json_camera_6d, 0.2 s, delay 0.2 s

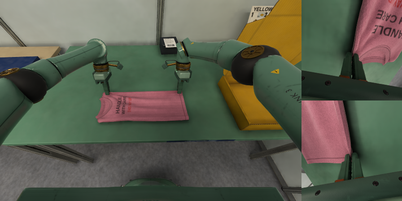R 153 -53 629, 1 83 56, -3 -56 83, 4. L -231 -45 622, 0 83 56, 4 56 -83, 4. Base. Head 0 54. Camera 503, 0 -58 -81
{"right": {"position": [0.153, -0.053, 0.629], "rotation": [-0.999, 0.025, -0.021, -0.031, -0.555, 0.831], "gripper": 0.004}, "left": {"position": [-0.231, -0.045, 0.622], "rotation": [0.999, -0.022, 0.029, 0.036, 0.557, -0.830], "gripper": 0.004}, "base": [0.000, 0.000, 0.000], "head": [-0.002, 0.949]}

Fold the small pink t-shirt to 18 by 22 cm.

{"right": {"position": [0.153, -0.058, 0.625], "rotation": [-1.000, 0.015, -0.022, -0.027, -0.588, 0.809], "gripper": 0.036}, "left": {"position": [-0.229, -0.049, 0.620], "rotation": [0.999, -0.022, 0.027, 0.035, 0.584, -0.811], "gripper": 0.036}, "base": [0.000, 0.000, 0.000], "head": [-0.005, 0.948]}
